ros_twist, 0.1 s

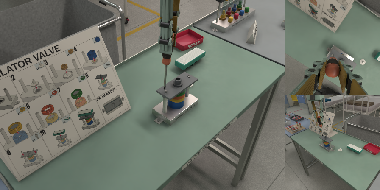R 841 494 294, 0 0 -100, 42 -91 0, 31. Camera 379 1066 736, 53 -54 -66, -71 -70 0

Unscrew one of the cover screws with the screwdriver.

twist: {linear: {x: 0.003, y: 0.003, z: -0.001}, angular: {x: 0.00, y: 0.00, z: -1.54}}
gripper: {position: 0.000}
